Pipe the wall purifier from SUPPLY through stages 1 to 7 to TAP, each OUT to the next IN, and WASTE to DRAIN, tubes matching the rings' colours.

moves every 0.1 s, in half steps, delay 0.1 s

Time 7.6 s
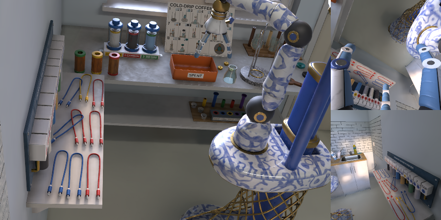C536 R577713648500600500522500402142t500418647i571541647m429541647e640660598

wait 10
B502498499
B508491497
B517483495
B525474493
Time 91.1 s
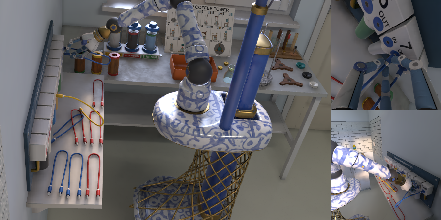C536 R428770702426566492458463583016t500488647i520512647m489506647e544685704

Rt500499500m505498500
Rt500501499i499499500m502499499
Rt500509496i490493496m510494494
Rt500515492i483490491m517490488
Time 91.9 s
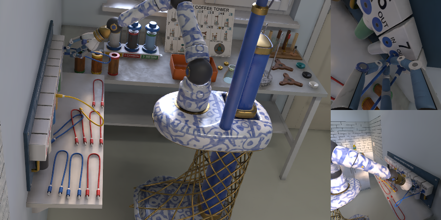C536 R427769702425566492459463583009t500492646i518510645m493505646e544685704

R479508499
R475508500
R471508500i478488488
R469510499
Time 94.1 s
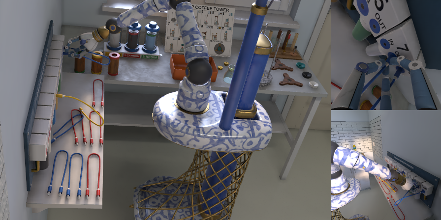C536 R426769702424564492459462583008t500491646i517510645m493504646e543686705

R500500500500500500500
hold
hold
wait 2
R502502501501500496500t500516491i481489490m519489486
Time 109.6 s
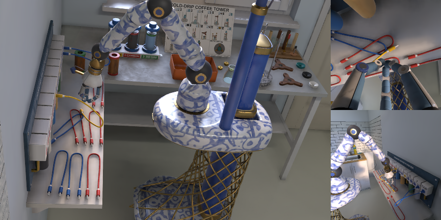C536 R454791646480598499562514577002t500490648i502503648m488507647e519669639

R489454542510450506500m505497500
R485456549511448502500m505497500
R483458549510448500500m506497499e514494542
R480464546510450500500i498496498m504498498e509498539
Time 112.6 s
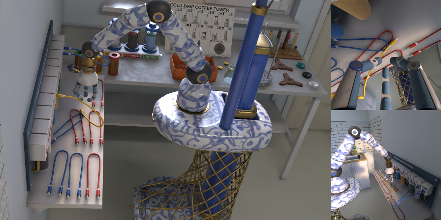C536 R453788641495600505584501554022t500481646i516510646m484509646e518670632

R499556502497528497500
R501550504500516498500
R499542502
R500528500
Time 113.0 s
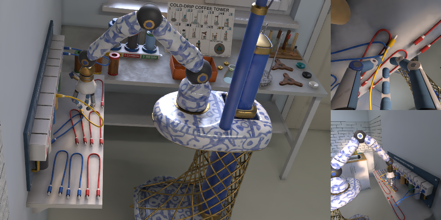C536 R453799641499600505593499537022t500481646i516510646m484509646e510677630

R500516502
R500506502
hold
hold
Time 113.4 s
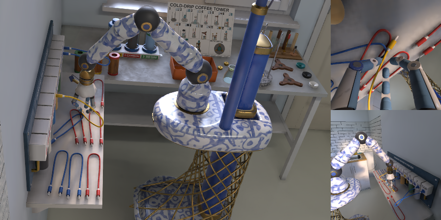C536 R453803641499600505593499538022t500481646i516510646m484509646e508680629

R503508503496500499500
R506518507491500498500
R506526509489502498500
R507530511491502498500e484514537
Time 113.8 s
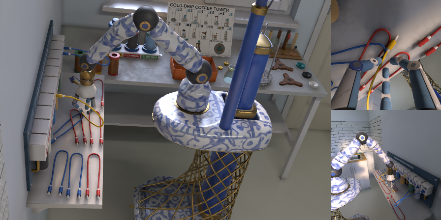C536 R454805642500600501593500537022t500481646i516510646m484509646e507680632

R506528509493502497500e484514530
R505526505494500499500
R502522500
R500518500t500502500i498499500m502499500
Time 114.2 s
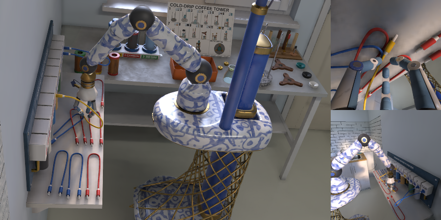C536 R455811643501600496593501537022t500481646i516510646m484509646e504683638

R498514499t500502499i497498498m503498498
R495512497t500507497i490494495m510494495
R491510498t500503501i497498501m499500501
R489508498t500501502m496501502
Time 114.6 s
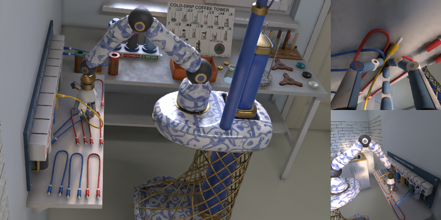C536 R454813643501600495593501537011t500487644i511506644m488508644e502685638

R494506499t500500503i501500503
Rt500502502i497498501
Rt500502501i496497500
Rt500503501i495497500
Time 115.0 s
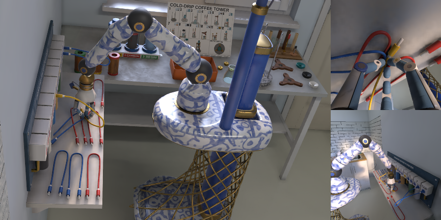C536 R453813643501600495593501537010t500490646i511506647m488510644e502686638

Rt500499500i494496499m495500502
Rt500503498i493495496m500497500
Rt500511494i484490489m510492495
R500496500t500518490i477485482m518487489
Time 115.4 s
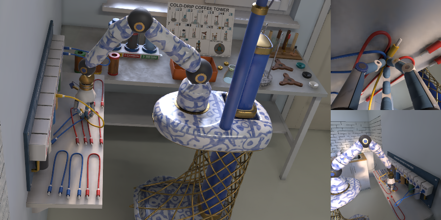C536 R453813643500600495593501537008t500491646i508506648m487510644e502686638

R500478502t500519489i475484480m519487488
R503454503503488505500
R505436503506472515500i476485481
R507430503507460521500
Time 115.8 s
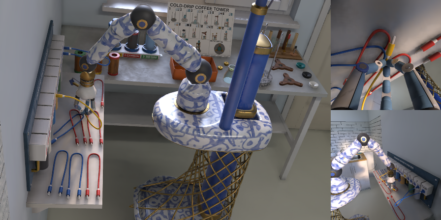C536 R453807643498600497591503542002t500492646i507505647m491507643e505682637

R507430503508454525500
R503434505510450526500
R503438512510450524500
R498444525509450521500
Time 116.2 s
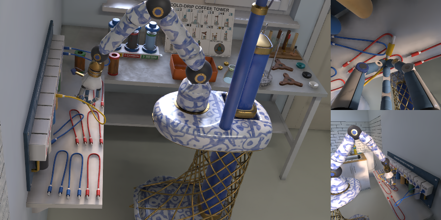C536 R454792644480598499569515571002t500492646i507505647m492507643e518669639

R489452542509450514500
R485458551512448506500
R483460551514448497500
R481460550513448495500
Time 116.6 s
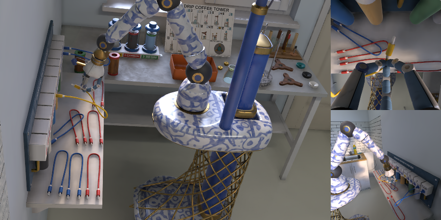C536 R451782653472596497536513592002t500492646i507505647m492506643e526664648

R478464546513450495500e502504534
R475474533513458495500e492510527
R471486515509470496500
R472496502505480497500
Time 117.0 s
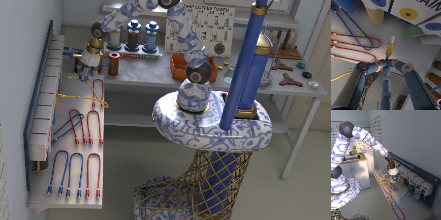C536 R446775661477597498504503600002t500492646i507505647m492506644e526665655

R479500499504488499500
R487500499502494500500
R494500499
R498500499500498500500
